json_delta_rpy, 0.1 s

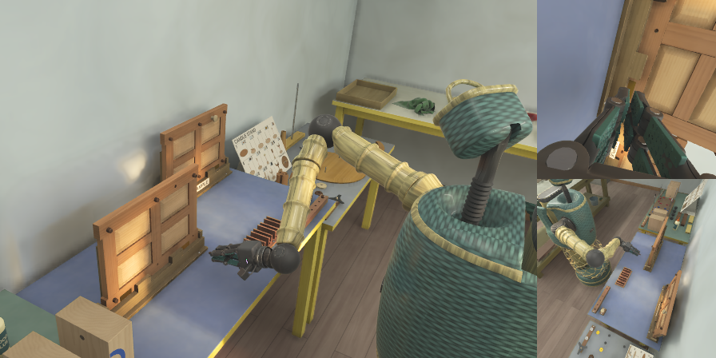R 700 1 90, 95 -1 -32, 32 -1 95, 6. Base. Camera 88 1049 995, 36 -81 -46, -89 -45 8

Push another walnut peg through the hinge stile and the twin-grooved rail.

{"arm": {"position": {"x": 8.1, "y": 20.9, "z": -3.1}, "rotation": {"roll": 0.3, "pitch": -3.1, "yaw": 0.4}, "grip": 0.00}}
